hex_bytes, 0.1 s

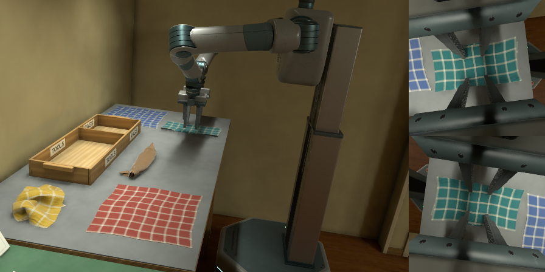R 3 569 1806, -2 98 -17, -99 0 13, 44. L -7 569 1723, 3 99 17, 99 0 -13, 44. Base. Camera 604, 3 34 94, 99 -10 0

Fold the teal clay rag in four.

7F9803825800800800A8A7F9800826800800800A83800800800
